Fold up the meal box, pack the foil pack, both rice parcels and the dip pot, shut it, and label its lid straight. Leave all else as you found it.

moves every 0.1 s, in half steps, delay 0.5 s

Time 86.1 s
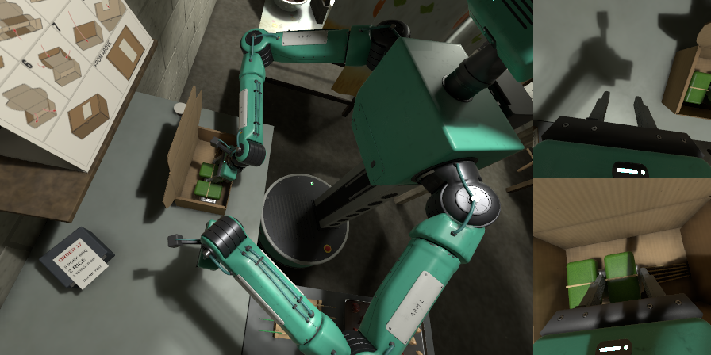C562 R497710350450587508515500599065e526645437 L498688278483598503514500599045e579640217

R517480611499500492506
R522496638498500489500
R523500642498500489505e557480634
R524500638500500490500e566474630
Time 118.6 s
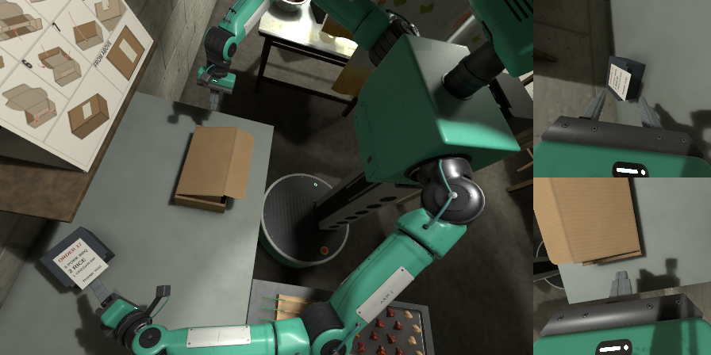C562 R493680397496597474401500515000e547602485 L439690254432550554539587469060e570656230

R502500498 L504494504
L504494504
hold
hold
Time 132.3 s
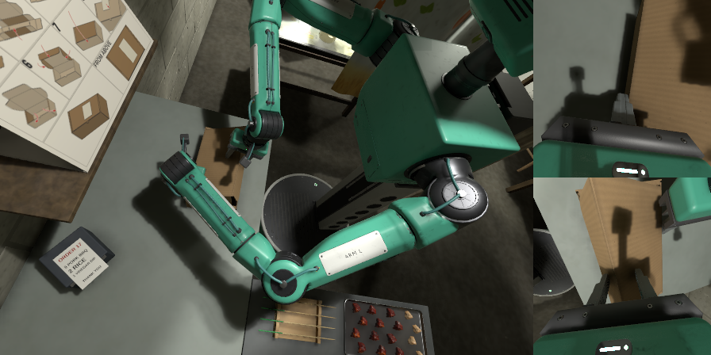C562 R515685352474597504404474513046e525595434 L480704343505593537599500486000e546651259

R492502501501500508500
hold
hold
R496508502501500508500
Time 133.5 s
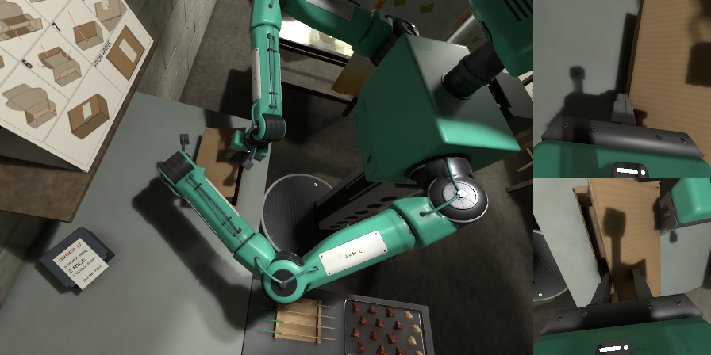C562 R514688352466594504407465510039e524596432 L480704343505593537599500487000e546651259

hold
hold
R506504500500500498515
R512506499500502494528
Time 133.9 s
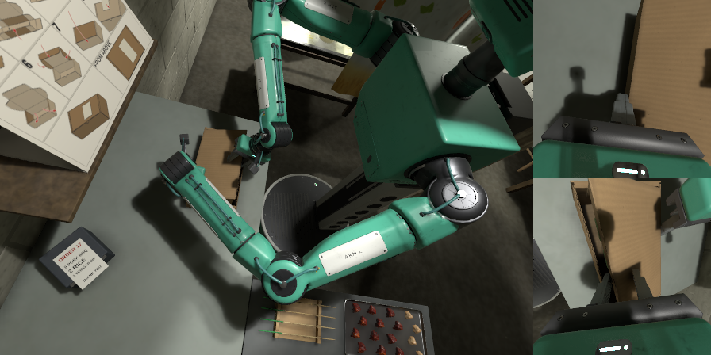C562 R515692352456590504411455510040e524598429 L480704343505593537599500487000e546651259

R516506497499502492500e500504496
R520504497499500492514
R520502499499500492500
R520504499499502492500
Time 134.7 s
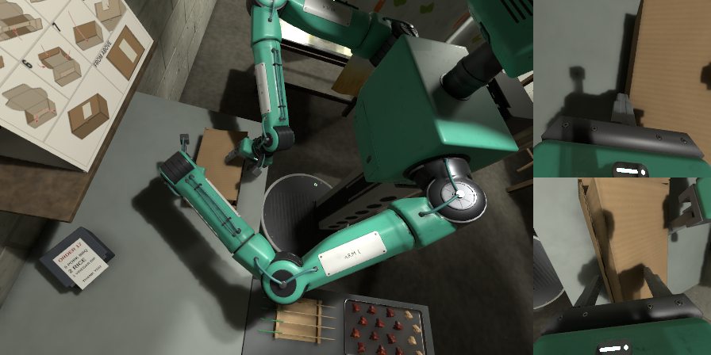C562 R519694351461592504409461511082e524599428 L480704343505593537599500486000e546652259

R506524500499500492500
R504522500500500494500
R502516500500500496500
R502510500
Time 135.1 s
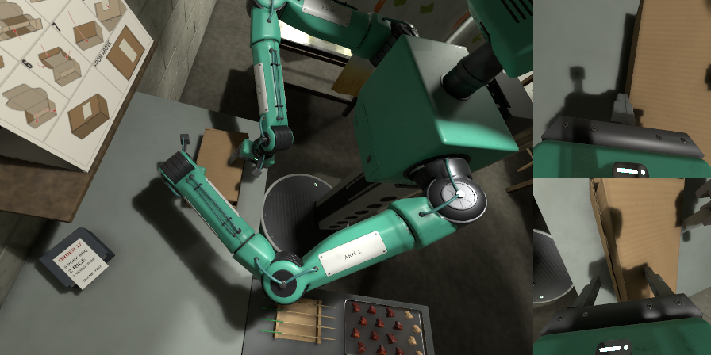C562 R522697351470595503405470511082e524603430 L480704343505593537599500486000e546652259

R502506500
hold
hold
R510468501500500500475 L493458485500500500518
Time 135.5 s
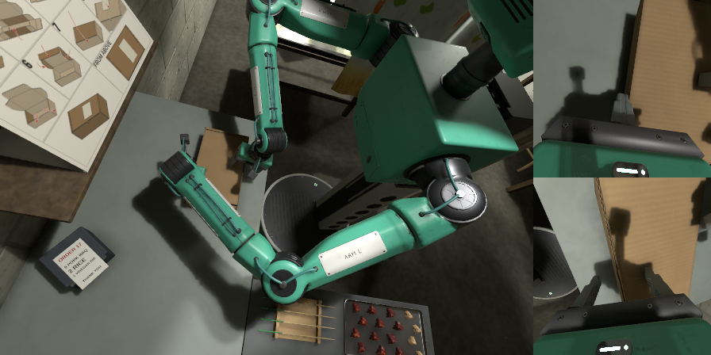C562 R522702351476597503404475511082e524606430 L480704343505593537599500486000e546652259

R518434499500500498460 L482420469500502502531
R518418503498500498460 L476412450501502508500
R513428513496500498468 L471432436501504516520
R493446538494500496500e514466561 L460454413502508530500
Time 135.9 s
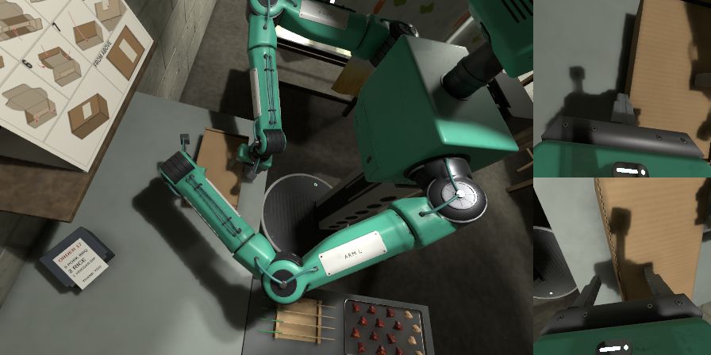C562 R522703351475597503404475512082e524607430 L480704343505593537599500486000e546652259

R474466558490498493494e521478592 L450474394503510542506
R460482575487498489500e530496612 L446486382505512548500e552496422
R454488585485500489494e538506617 L446486382504514550505
R451490589485500489500e544510611 L447488380502512550500
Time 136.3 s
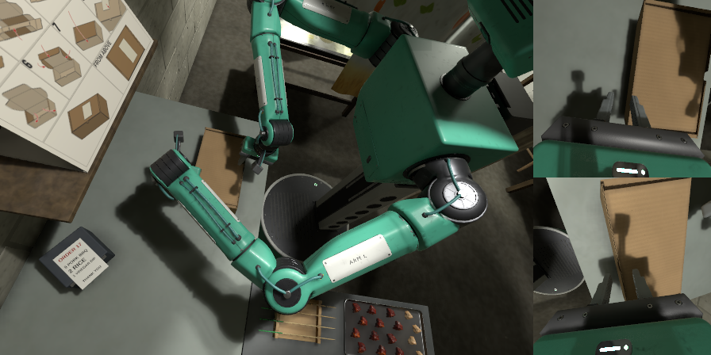C562 R525688351477597502404477512024e525598435 L475689333500593538599506484039e546645252

R452490587485498489496e549514604 L449496380503512548504
R450490587485498489500e551512594 L449502380503512546500
R450490587485498489493 L449510380503510544503
R450488587485498489500 L451514380503510542500
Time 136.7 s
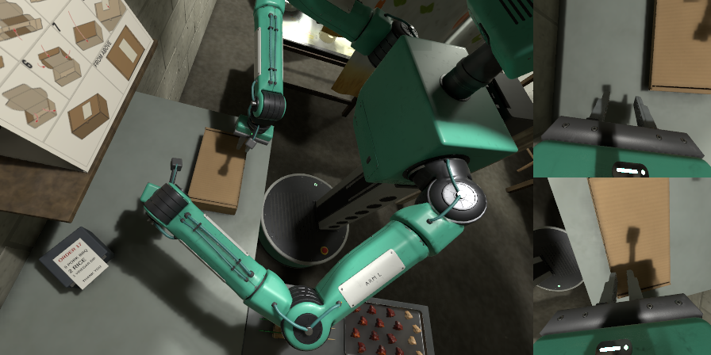C562 R517683366483598493402484513012e531595457 L463685309473587542589539477050e557643235

R454490581485498489500 L451514380503510542503
R472494550 L453516380503510542500
R491498517 L456516391503510540500
L473510430502506526500
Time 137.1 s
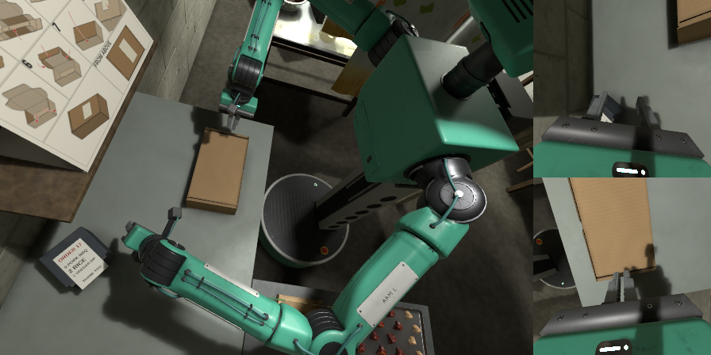C562 R505681387493598480401495512000e542598478 L450686280447570548566570471057e568647226

hold
L502496504
hold
hold
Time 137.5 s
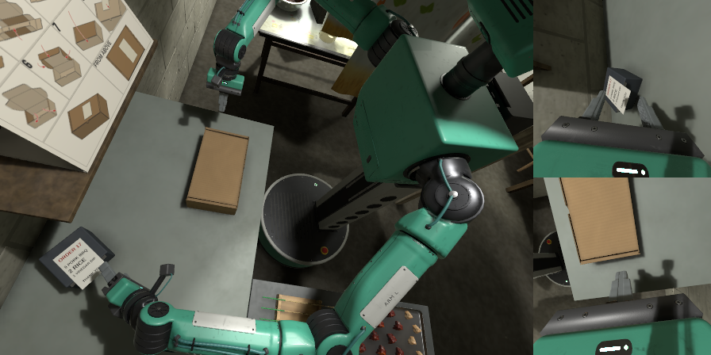C562 R500680396497597474401500512000e548601486 L441689258434553553543585469060e571654228

R502498500
L489508509
L466524522
L452534531500502500496
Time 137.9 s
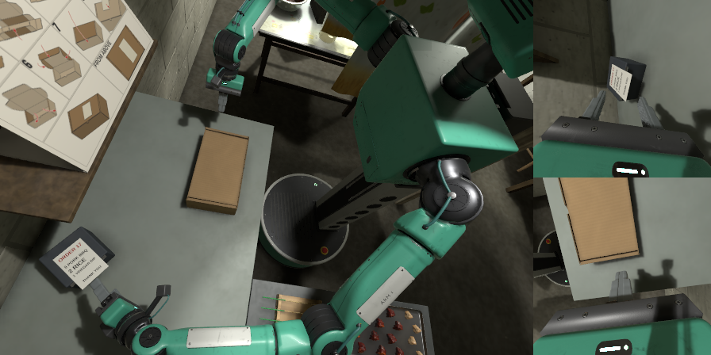C562 R500680396497597475401500512000e548601486 L440689254432550554539587469060e570655229

L454530533
L464522529500500500494
L472516526
L483510519498500500460
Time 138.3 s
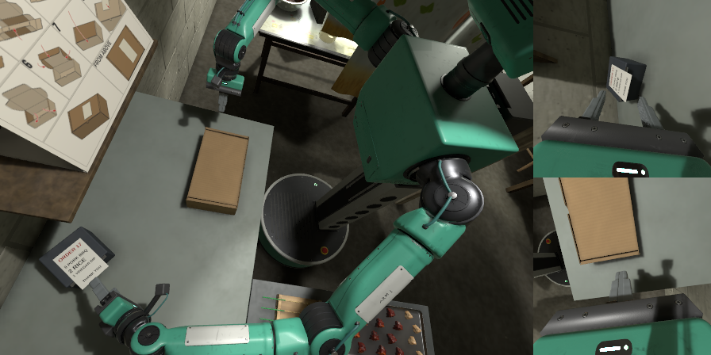C562 R500680396497597475401500512000e548601486 L436692256432550554539587469060e566656233

L493502510498500500460
L502498502500498500471
hold
hold
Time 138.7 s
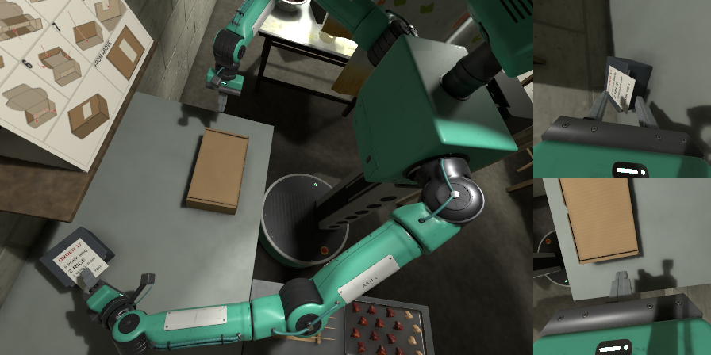C562 R500680396497597475401500512000e548601486 L427698262433550555539587469050e556655245

hold
L504498500
hold
hold
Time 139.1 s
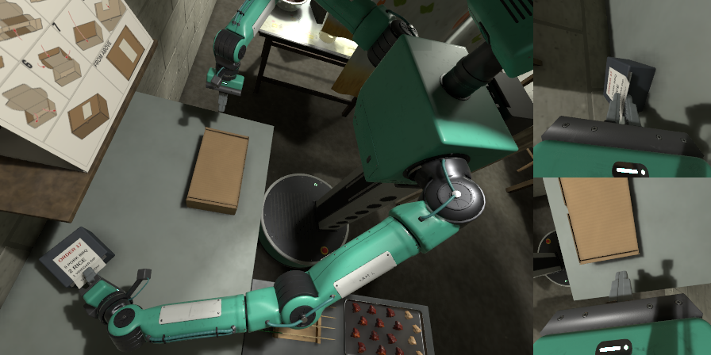C562 R500680396497597475401500512000e548601486 L426699264433550555539587469000e554655247

hold
L504486500
L504462500
L506442496e504478474
L513436493
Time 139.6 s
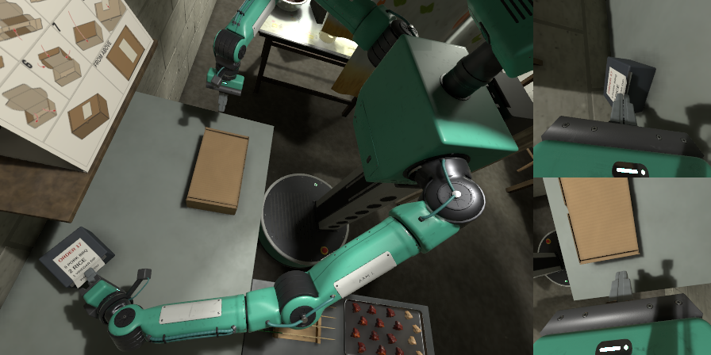C562 R500680396497597475401500512000e548601486 L426699264433550555539587469000e554655247

L525438484
L542440477
L555450490500498500500
L563466523500492500500
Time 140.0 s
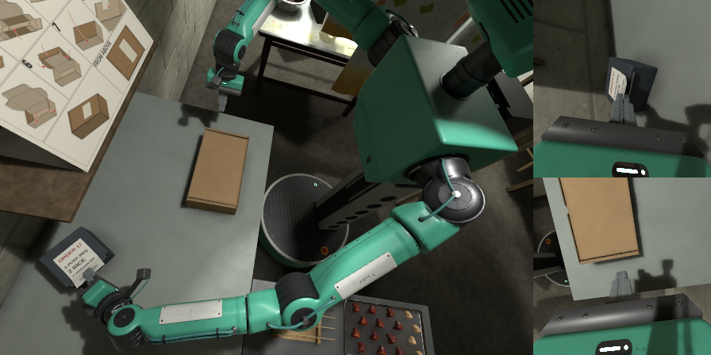C562 R500680396497597475401500512000e548601486 L426694264433550554539587469000e556653243

L568478559500490502500
L570488583500488502500e551494456
L569494593502486500500
L571496595502486500500
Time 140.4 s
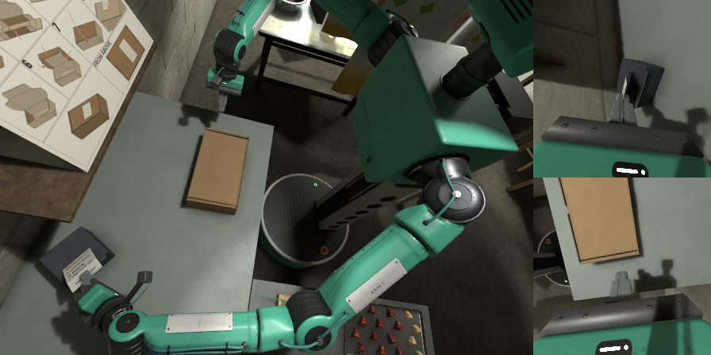C562 R500680396497597475401500512000e548601486 L432682260432550554539586469000e565651231

L571494595502486500500
L571496595502486500500
L569496595500486500500e514556525
L569496593500486500500e511566537
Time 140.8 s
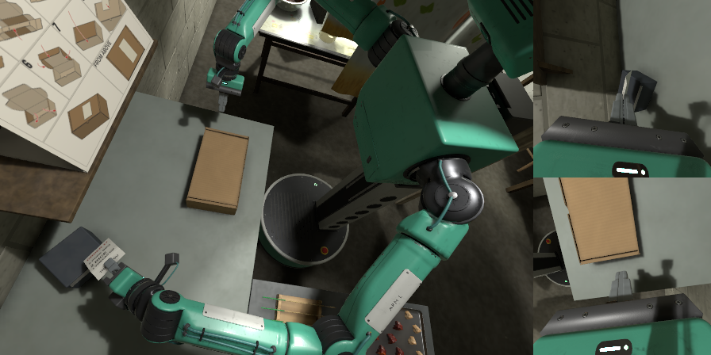C562 R500680396497597475401500512000e548601486 L446678273428550547542586472000e577650220

L570494591500484500500
L570494591500484500500
L570494591500486500500
L569496593500486500500
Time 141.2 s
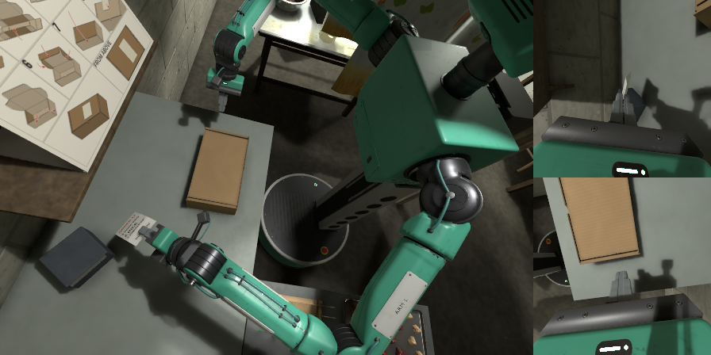C562 R500680396497597475401500512000e548601486 L462678293423550540544587477000e583656221

L569496593500484500500
L569498593500484500500
L572496591500486500500
L572496591500486500500
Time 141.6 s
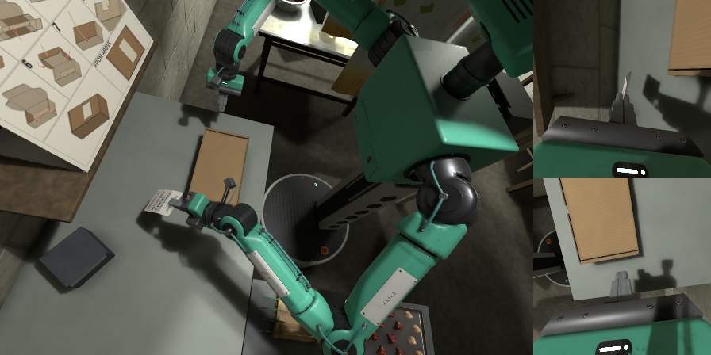C562 R500680396497597475401500512000e548601486 L478677315419550530547586483000e584670231

L572496591500484500500
L571496593500484500500
L558506578500488500500
L536522551500492500500
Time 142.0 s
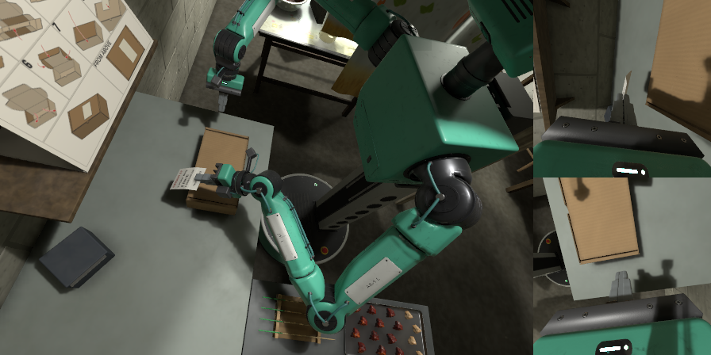C562 R500680396497597475401500512000e548601486 L491676332416550521549586487000e582683248

L516524523
hold
hold
hold
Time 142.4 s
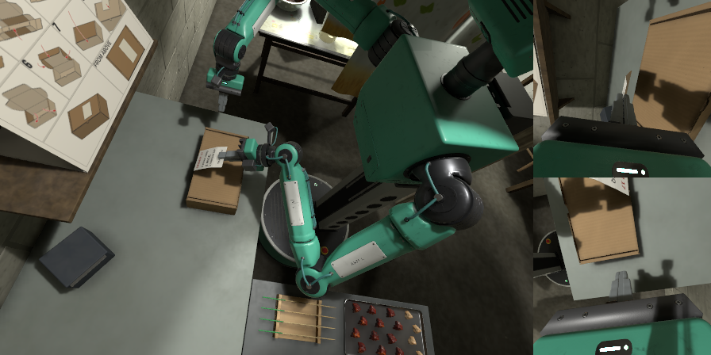C562 R500680396497597475401500512000e548601486 L506676352414550512550586493000e581692270

L502498500
hold
hold
L502500496
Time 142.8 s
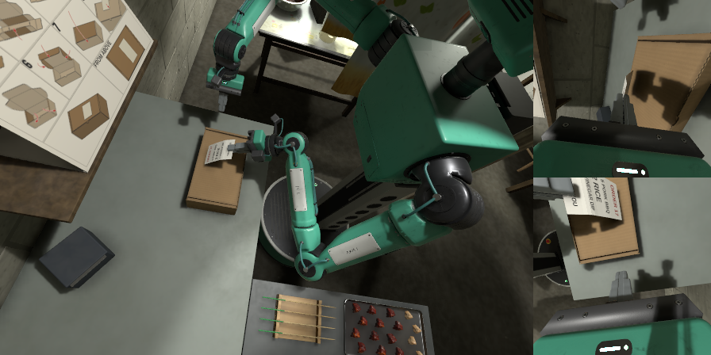C562 R500680396497597475401500512000e548601486 L509679357414550510550586494000e583694273

hold
hold
hold
R498506466 L502512498500498502500
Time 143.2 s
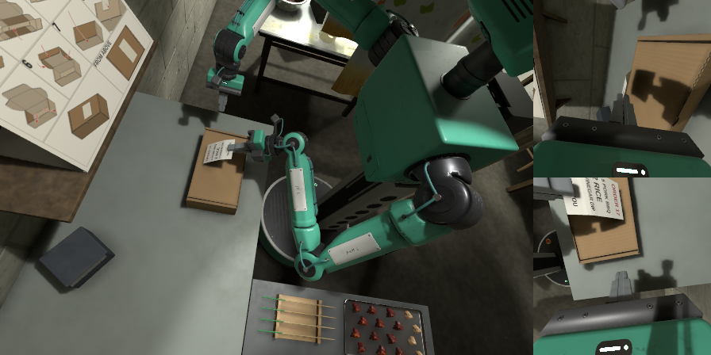C562 R500680396497597475401500512000e548601486 L509679357414550510550586494000e583694273

R495516433e458508449 L504524498
R492520417e449506432 L510530495502498504500
R492520419e453506432 L514526495502498506500
R494518421 L518526497501500508500
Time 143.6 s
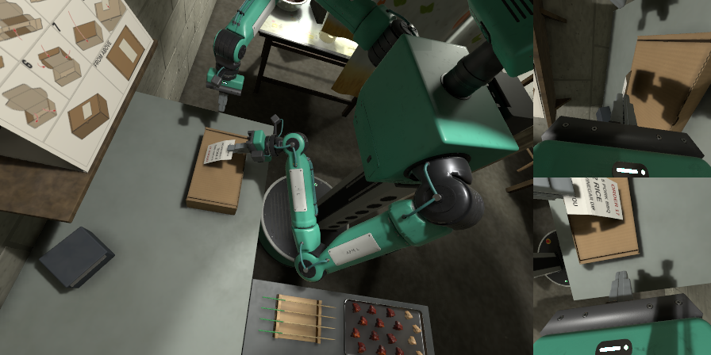C562 R500680396497597475401500512000e548601486 L509680357414550510550586494000e583694273

R492518421 L518524499501500508500
R492522421498498500500 L518528497501500510500
R493526425e467520431 L514526497501500512500e517504489
R495534431 L512528499501500514500e525508484
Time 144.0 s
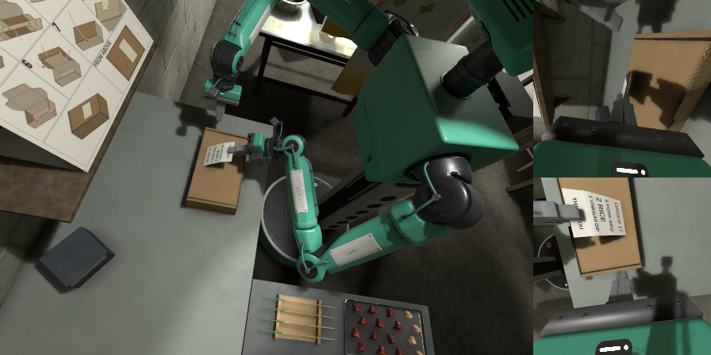C562 R498684383497597475401500512000e539602474 L510685356413548509548587495000e587696271

R498542440500500502500 L510524499501502516500e527508488
R501538462 L508514501e517504491
R503526488 L504504500500500504500e502500496
R504520500
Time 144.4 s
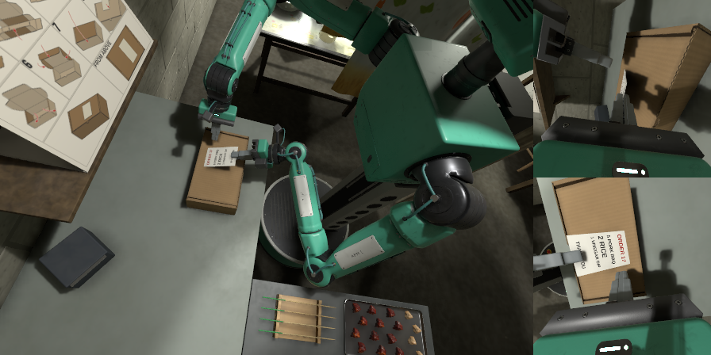C562 R496689366498597474401501511000e531606459 L514691356410542509542591496000e593697268

R502520502
R502512500
hold
hold
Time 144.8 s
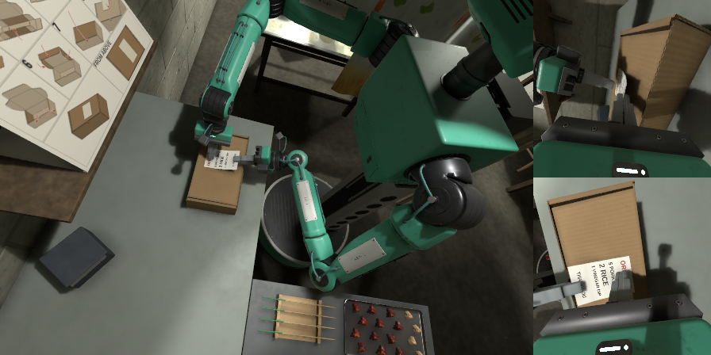C562 R495697356497597474401500511000e528610451 L515695356407535510535594496000e597698266

R502512500 L502496500500500500510
R502514500 L500494498500500500512
L502492498
L504492498
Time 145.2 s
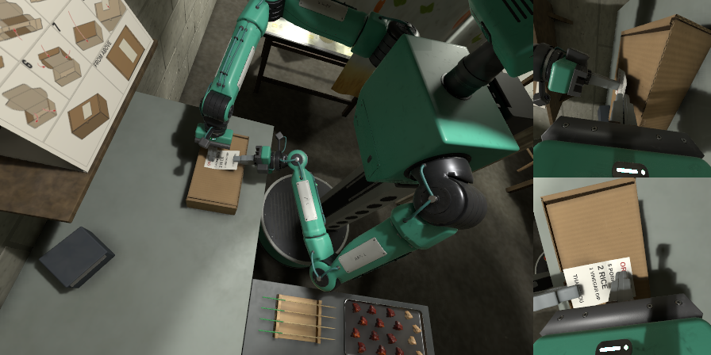C562 R495699356497596474401500511000e528611451 L515695356407534509534594496000e597698266

L520492495500500496500
L533490486501502490507
L527482466502506476500
R502514500500500500513 L512474445503510462510
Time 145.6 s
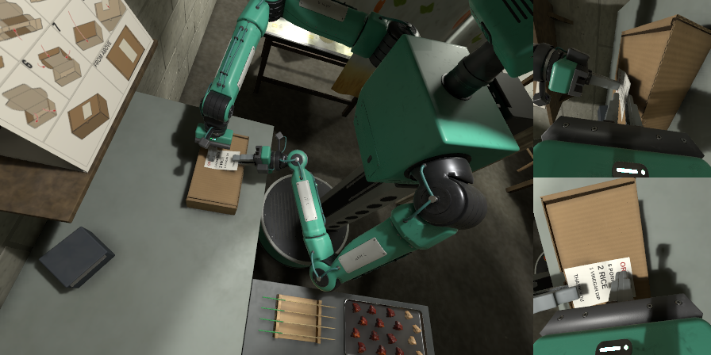C562 R495699356497596474401500511000e528612451 L515694356407534510534594497012e596698266

R510514499 L499466428503514454500
R516514499502500500517 L492462419503514452510
R520514499 L480464414501510460500
R520514499500500498514 L470468412496504470510
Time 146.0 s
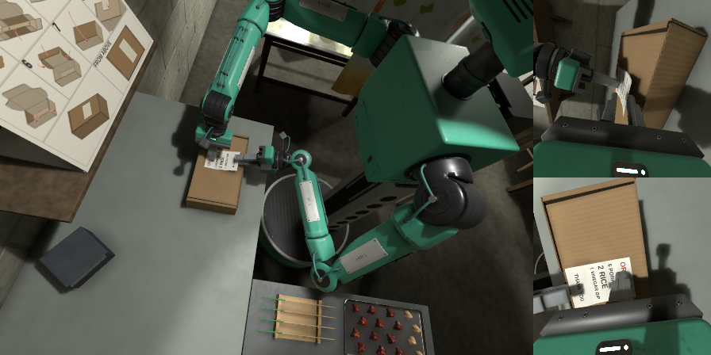C562 R495699356497596474401500511000e528612451 L520692353410542512542591496019e598697262

R522514500 L462474409492498477500
R520514499500500496513 L455478406491494483510
R524514500 L452480408491492485500
R520514499500500496513 L452482408489492485511
